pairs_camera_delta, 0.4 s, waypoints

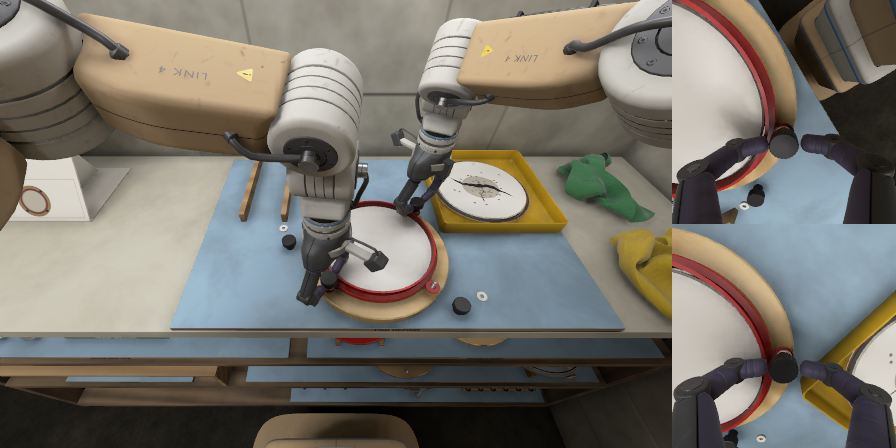R 165 -36 589, 0 65 76, 78 -47 41, 30, tips 0 -24 130, 0 23 130. L -12 96 473, 0 66 75, -53 64 -56, 31, tips 0 24 130, 0 -23 131. Base. Head 0 49. Camera 484, 0 -66 -75

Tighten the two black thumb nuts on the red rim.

R: position x=+0 y=+0 z=+0 rotation rx=+0.0 ry=+0.0 rz=+0.1 grip=-3 thumb thumb_x=+0 thumb_y=+3 thumb_z=+0 index index_x=+0 index_y=-2 index_z=+0 | L: position x=+0 y=+0 z=+0 rotation rx=+0.0 ry=+0.2 rz=+0.2 grip=-3 thumb thumb_x=+0 thumb_y=-3 thumb_z=+0 index index_x=+0 index_y=+2 index_z=+0 | base forward=+0 left=+0 turn_left=+0.0 | head pan=+0.1 tilt=+0.0
